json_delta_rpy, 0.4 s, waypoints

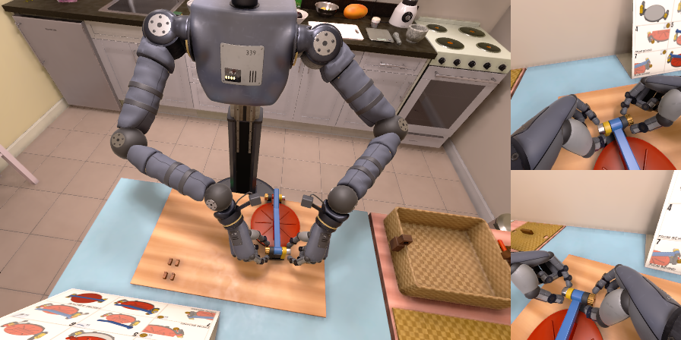R 537 108 71, -17 63 -75, 98 3 -20, 15, tips 17 26 125, 16 66 125, 7 45 63, -9 43 56, -22 42 51. L 536 183 71, -14 -50 -85, -98 -4 19, 11, tips 16 -28 124, 16 -63 124, 7 -45 62, -10 -42 56, -22 -41 51. Camera 811 55 770, -64 1 -77, -5 100 5

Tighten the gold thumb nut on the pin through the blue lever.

{"right": {"position": {"x": -1.9, "y": 0.8, "z": 1.4}, "rotation": {"roll": 2.0, "pitch": -30.9, "yaw": -0.6}, "grip": 0.07, "thumb": {"thumb_x": -2.0, "thumb_y": 6.2, "thumb_z": -1.0}, "index": {"index_x": -1.0, "index_y": -3.1, "index_z": 0.0}, "middle": {"middle_x": -1.0, "middle_y": -1.0, "middle_z": 12.0}, "ring": {"ring_x": -1.0, "ring_y": -2.0, "ring_z": 10.0}, "little": {"little_x": 1.0, "little_y": -3.0, "little_z": 9.0}}, "left": {"position": {"x": 1.2, "y": -1.3, "z": 0.4}, "rotation": {"roll": -1.7, "pitch": 31.4, "yaw": -1.0}, "grip": 0.09, "thumb": {"thumb_x": -0.8, "thumb_y": -1.9, "thumb_z": -0.5}, "index": {"index_x": -1.1, "index_y": 1.5, "index_z": 1.2}, "middle": {"middle_x": -1.0, "middle_y": 1.0, "middle_z": 12.0}, "ring": {"ring_x": 0.0, "ring_y": 2.0, "ring_z": 10.0}, "little": {"little_x": 1.0, "little_y": 2.0, "little_z": 8.0}}}
